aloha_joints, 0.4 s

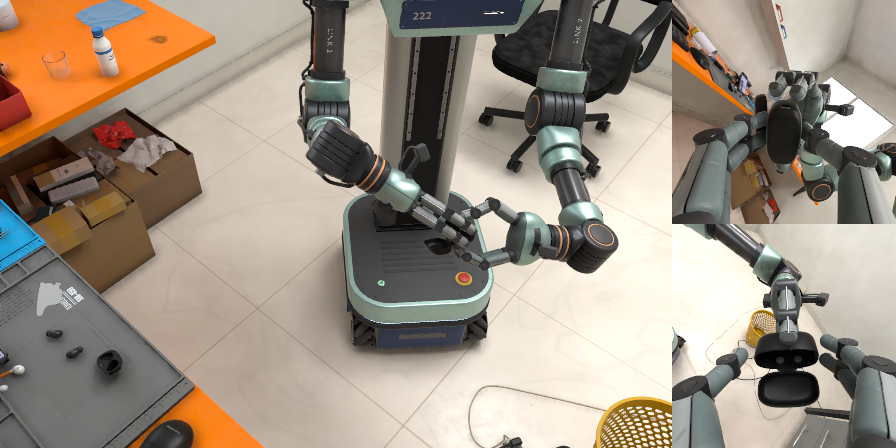R joints 17 4 109 58 -96 -4, 524 -69 149, 24 80 -55, 81 14 57, 79, tips 0 -49 146, 12 47 147, -12 48 147. L joints 22 -8 65 97 -88 51, 531 -53 146, 0 -97 24, -58 20 79, 29, tips 0 23 145, 12 -23 146, -12 -23 146. Torso joints 619. Camera 1180 -288 885, -68 3 -74, 5 100 -1
[0.381, -0.133, 1.139, 1.695, -1.531, 0.884, 0.23, 0.000, 0.023, 0.145, 0.012, -0.023, 0.146, -0.012, -0.023, 0.146, 0.291, 0.078, 1.896, 1.016, -1.669, -0.067, 0.63, 0.000, -0.049, 0.146, 0.012, 0.047, 0.147, -0.012, 0.048, 0.147, 0.619]

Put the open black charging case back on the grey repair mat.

[0.382, -0.133, 1.138, 1.695, -1.531, 0.884, 0.11, 0.000, -0.001, 0.135, 0.012, -0.004, 0.140, -0.012, -0.003, 0.139, 0.291, 0.082, 1.891, 1.020, -1.665, -0.070, 0.61, 0.000, -0.044, 0.146, 0.012, 0.043, 0.147, -0.012, 0.044, 0.147, 0.619]
